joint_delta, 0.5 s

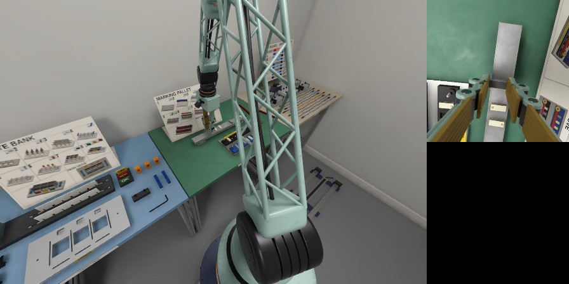R joints 21 34 117 0 29 69, 656 -246 96, 0 -1 -100, 100 0 0, 33. Torso joints 146. Camera 45 163 717, 56 -41 -71, -59 -81 0

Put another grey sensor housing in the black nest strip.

R609483547502473376494
